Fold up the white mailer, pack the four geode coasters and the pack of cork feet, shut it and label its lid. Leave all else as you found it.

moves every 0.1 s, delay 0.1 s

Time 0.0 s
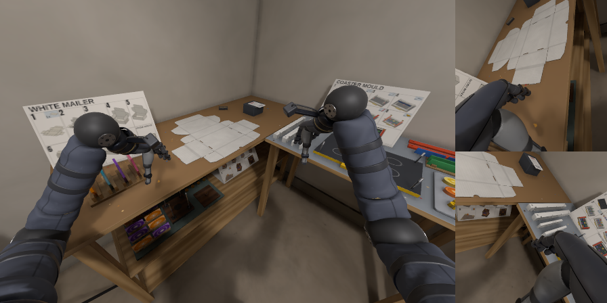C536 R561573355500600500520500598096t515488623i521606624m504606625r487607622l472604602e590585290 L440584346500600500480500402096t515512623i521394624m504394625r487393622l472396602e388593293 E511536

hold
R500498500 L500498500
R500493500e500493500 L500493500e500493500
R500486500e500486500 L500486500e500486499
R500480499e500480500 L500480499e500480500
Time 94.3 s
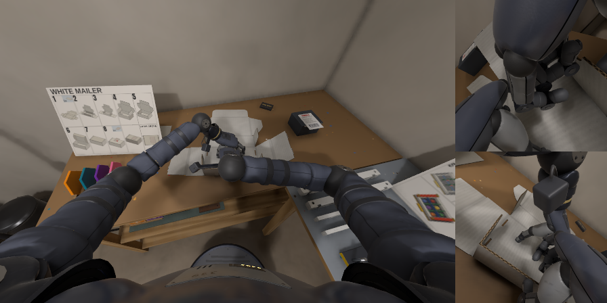C552 R495629334500600508497492600018t517523607i517570608m507543574r490540566l478539559e576597301 L501641358502600502400502497094t517506623i524398625m507397625r490460566l479461559e422599303 E501552

R499503501
Lm501507501
hold
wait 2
Ri500498500 Lm501507501
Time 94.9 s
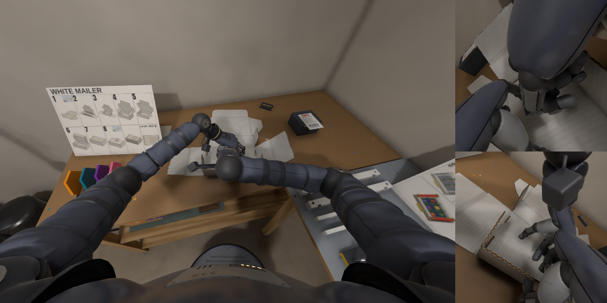C552 R495631334500600505500495600019t517523607i517570608m507543574r490540566l478539559e575598300 L501641358502600502400502497094t517506623i524398625m507397625r490460566l479461559e422599303 E501552

Rt500501500i500495500
Ri501495500 Lt501498500
Rt500501500i500495500
Ri500495500
Ri500495500
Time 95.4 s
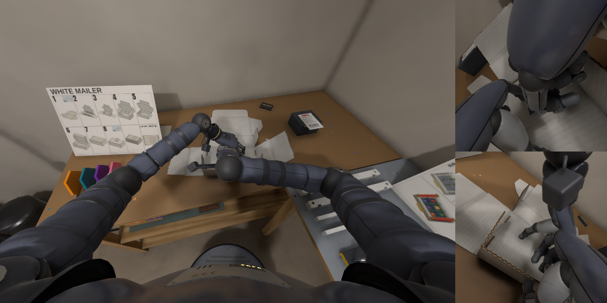C552 R495631334500600505500495600016t517523607i517565608m507543574r490540566l478539559e575598300 L501641358502600502400502497094t517506623i524398625m506397625r490460566l479461559e422599303 E501552

Ri500495500 Lm501508501
R500500502i501495500
Ri501495500
Ri501495500
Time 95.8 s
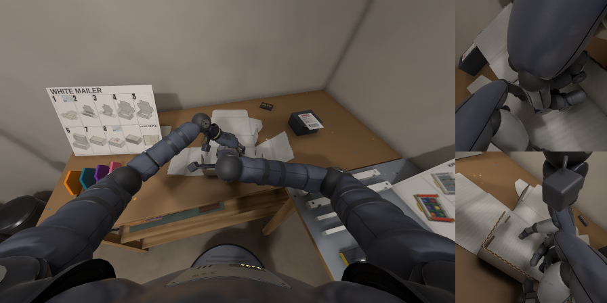C552 R495631334500600505499495600013t516523607i518559608m507543574r490540566l478539559e575598300 L501641358502600501400502497094t517507623i524398625m506397625r490460566l479461559e422599303 E501552

Ri500495500
Rt501502499i500499499 Lm501508502
Rt501507498i501496497m500500499r500501499l501500499
Rt501513496i502491494m500500497r500500497l501500497
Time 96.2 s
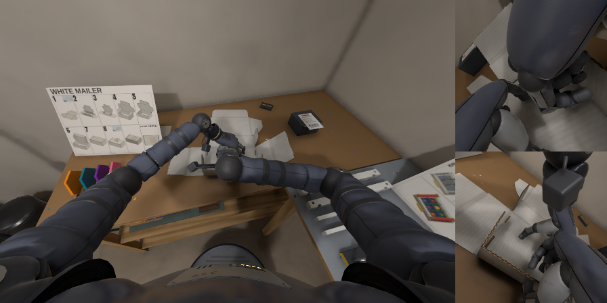C552 R495631334500600505499495600009t517524607i519554608m507543574r490540566l478539559e575598300 L501641358502600502400502497094t517507623i524398625m506397625r490460566l479461559e422599303 E501552

Rt502517493i503487491r500500497
Rt502514494m500500497r500500497l501500497
Rt502517492i502488493m500500497r500500497
Ri503486493m500500497r500500497l500501498
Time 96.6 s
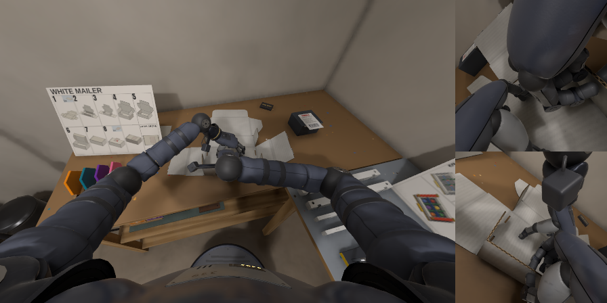C552 R495631334500600505499495600000t517533605i520548604m507543571r490540563l479539556e575598300 L501641358502600502400502497094t517507623i524398625m506397625r490460566l479461559e422599303 E501552

Ri503486491m500500497r500500497l500500498
Ri503486490m500500497r500500497l500500498
hold
R500505502m500500497r500501498l500501498
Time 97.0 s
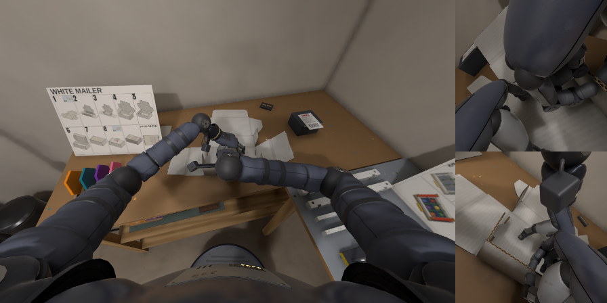C551 R494631334500600505500495600000t517534607i520548606m507543566r490540558l479540553e575598301 L501641358502600502400502497094t516507623i524398625m506397625r490460566l479461559e422599303 E501552

R500508502
R500510501
Rm500501498r499501499l500501499 Lm502508501
hold
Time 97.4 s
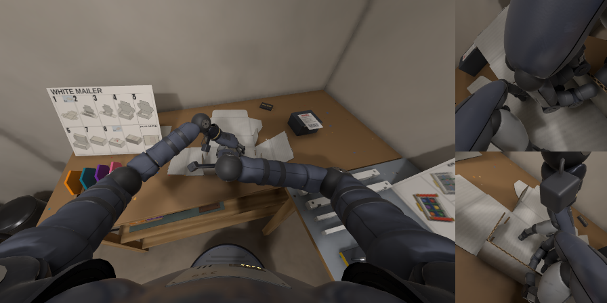C551 R494631334499600506500494600000t517534607i520548605m507543564r491541557l479540552e575598301 L501641358502600502400502497094t516506623i524398625m506398626r490460566l479461559e422599303 E501552

hold
Ri503486491m500501500r500502499 Lt501498501
hold
hold
Lt501498500
Lm502506501
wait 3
Lm501505501
hold
hold
Lt502499500
hold
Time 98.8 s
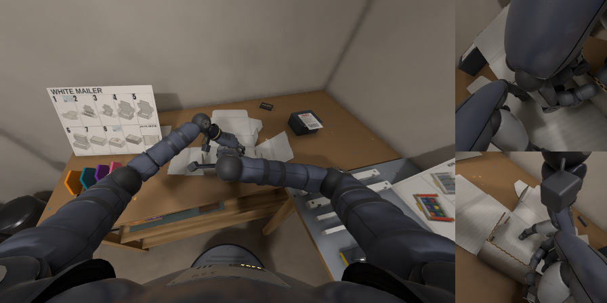C551 R494631334499600506500494600000t517534607i520548605m507545563r490543556l478541551e575598301 L501641358502600502400502497093t516506623i524398625m507399625r490460566l479461559e422599303 E501552

hold
Lm501504501
hold
hold
Lm501504502
hold
hold
Lm501503501
hold
hold
hold
hold
hold
hold
Lm500502501
hold
hold
hold
hold
hold
hold
Lm501501501
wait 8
Lm501500501
hold
L497500501t500495502i500505500m500505500
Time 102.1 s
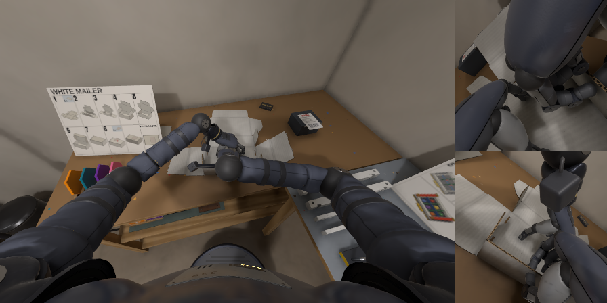C551 R494631334499600506500494600000t517534607i520548605m507545563r490543556l478541551e575598301 L501641358502600502400502498093t516505623i524398625m506398625r490460566l479461559e422599303 E501552

L496477504498501502500t499496502
L494455509499499500500t498497501i500504500m500504500
L490450512501493498500t499497500i500500501
L485459513502486495500t500486500i500505501m500505500r500500498l500500498
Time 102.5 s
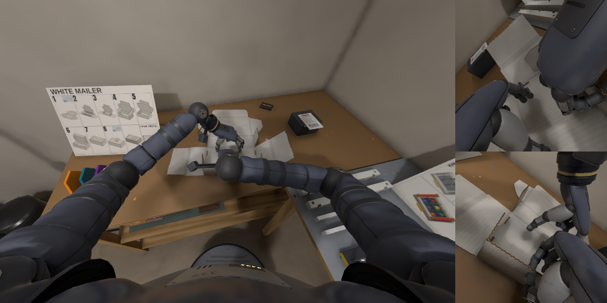C551 R494631334499600506500494600000t517534607i520548605m507545563r490543556l478541551e574598300 L498626360502600501400502494084t515501625i524403626m506402626r490460566l479461559e419594306 E501552

L480469514502479492500t500499500i500501500m500501500r499500500l499500500
L477477515502474491500t500491501i500506500m500507500r500500498l500500499
L476481516503473490500t500508499i500499499m500499500r500500501l500500501
L478483516502473489500t500507499m500499500
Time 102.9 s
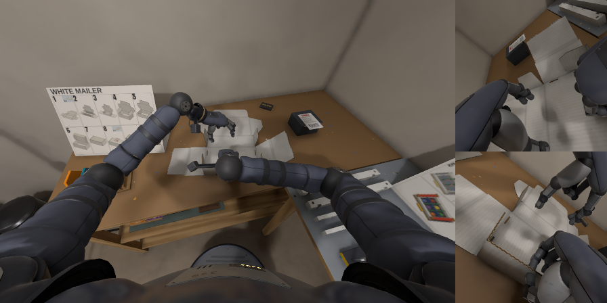C551 R494631334499600506500494600000t517534607i520548605m507545563r490543556l478541551e575598300 L490614366513599508410516460071t515494625i524408626m506407626r490460565l479461559e409594301 E501552

L481487515499473488500
L484491515495475487500
L487496515492477486500
L490501515490478485500
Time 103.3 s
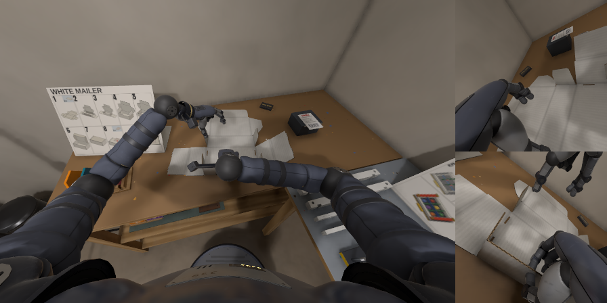C551 R494631334499600506500494600000t517534607i520548605m507545563r490543556l478541551e575598300 L484609371526596511432526432082t515501624i524405625m506405626r490460566l478461559e405597296 E501552

L493505514487479484500
L495506513486480483500
L495507514486480483500e505510494
L494508514486480482500
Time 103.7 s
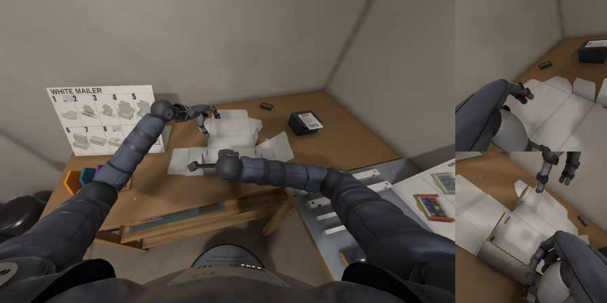C551 R494631334499600506500494600000t517534607i520548605m507545563r490543556l478541551e575598300 L482609376547588504463524410082t515502624i524405625m506405626r490460566l478461559e406602293 E501552

L494508513486480482500
L495508512485480483500
L495507512485480483500
L495508512486479482500
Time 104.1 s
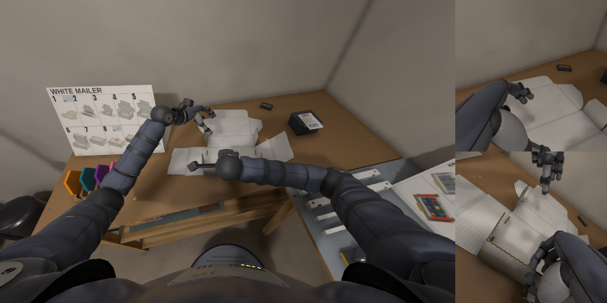C551 R494631334499600506500494600000t517534607i520548605m507545563r490543556l478541551e575598300 L480612382569572504500505400082t515502624i524405625m506405626r490460566l478461559e411608289 E501552

L495508512486479483500
L496512511487481484500
L497522507490485487500
L498535502493490491500
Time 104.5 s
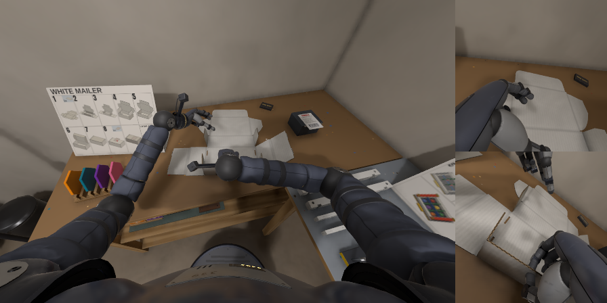C551 R494631334499600506500494600000t517534607i520548605m507545563r490543556l478541551e575598300 L479615386581557512525485404082t515502624i524405625m506405626r490460566l478461559e416612287 E501552

L498549497496495495500
L500549495
L500529497
L499509500
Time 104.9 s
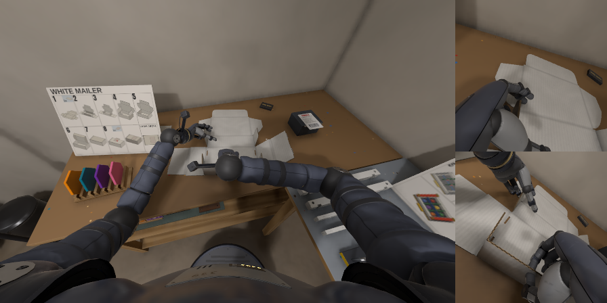C551 R494631334499600506500494600000t517534607i520548605m507545563r490543556l478541551e575598300 L479633384584552515530479407082t515502624i524405625m506405626r490460566l478461559e419618280 E501552

hold
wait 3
L500502503
L499503504
L499503504
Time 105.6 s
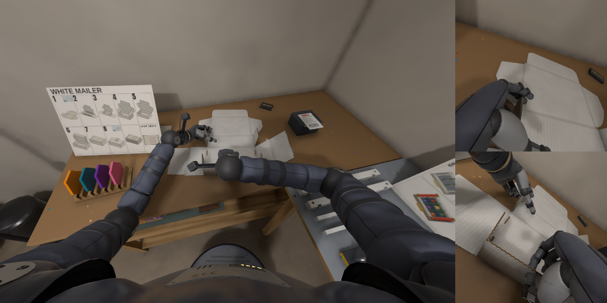C551 R494631334499600506500494600000t517534607i520548605m507545563r490543556l478541551e575598300 L479633384584552515530479407082t515502624i524405625m506405626r490460566l478461559e419619279 E501552

hold
hold
L501500493500498499500
L502497485501496497500
